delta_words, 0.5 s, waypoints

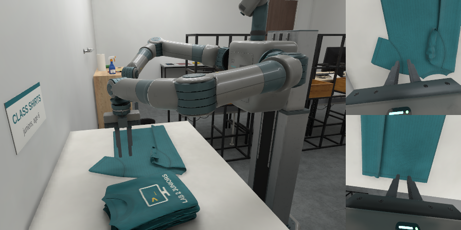R -215 431 1169, 1 100 1, -97 1 -25, 27. L -187 427 807, 1 100 0, 97 -1 25, 27. Base. Camera 489, 0 32 95, 100 0 0

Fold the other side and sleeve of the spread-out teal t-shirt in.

R left 67 down 17 near 12 tipaway 0 L left 97 down 19 near 12 tipleft 1 B500500500
